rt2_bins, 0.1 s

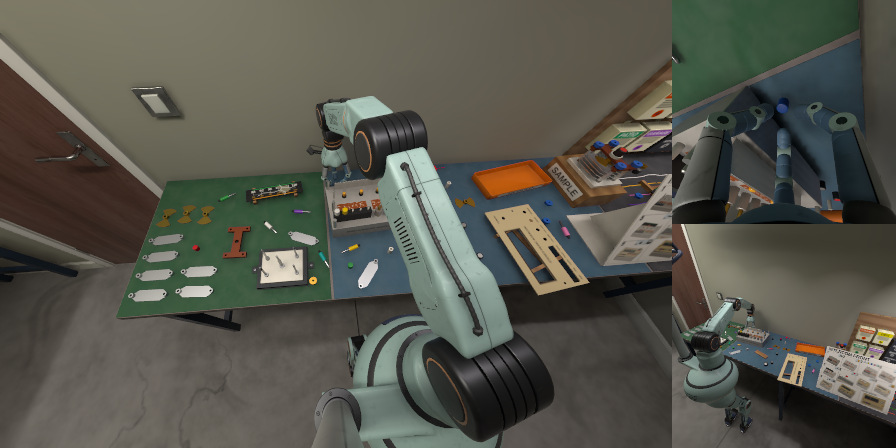R 607 154 50, -16 -5 -99, 58 -82 -5, 28, tips 0 -22 147, 19 11 147, -19 11 146. Base. Head -5 60. Camera 35 204 713, 50 -4 -87, -9 -100 0

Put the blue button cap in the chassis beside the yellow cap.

0 127 128 125 128 128 128 205 128 128 128 128 128 128 128 128 128 128 128 128 128 128
